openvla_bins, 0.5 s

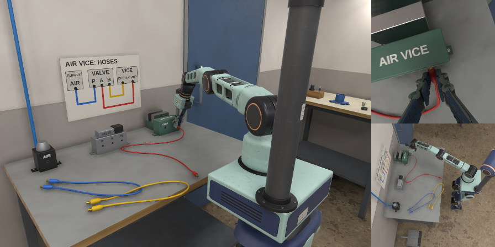R -45 2 1484, -23 83 51, 74 -20 65, 15. Base. Camera 540, 1 -95 -32

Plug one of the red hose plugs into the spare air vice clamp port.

126 129 128 146 122 144 0 128 128 128
